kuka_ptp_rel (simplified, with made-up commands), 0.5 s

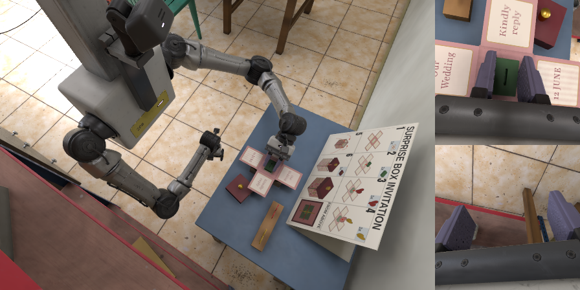R joints 36 5 -84 103 39 -100 154, 279 90 600, -4 0 -100, 90 44 -3, 94. L joints 62 36 -61 91 -76 65 -48, 567 87 848, -1 -76 -64, -100 1 1, 29. Torso joints 185. Base. Camera 591 -287 1687, -26 37 -89, 85 52 -4

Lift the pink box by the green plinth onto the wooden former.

L: PTP_REL {A1 -0.19, A2 -0.20, A3 -0.32, A4 -0.50, A5 -0.26, A6 0.06, A7 -0.26}
L: GRIP(40.2)
